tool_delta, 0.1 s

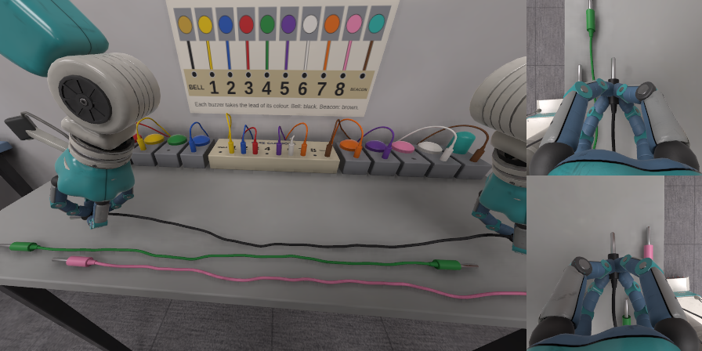R 369 218 167, 56 83 -4, -64 39 -66, 7, tips 0 -5 120, 6 0 121, 0 15 121, -16 0 121. L -275 218 215, -56 83 3, -54 -39 75, 8, tips 0 5 121, 7 0 120, 0 -16 121, -15 0 121. Base. Head 0 35. Camera 278, 0 57 82, 100 0 0

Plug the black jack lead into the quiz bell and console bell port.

R498499497500499500493t500511493i481500486m499480489r521500487 L501503499500500499492t500490494i486500491m500516492r514499492
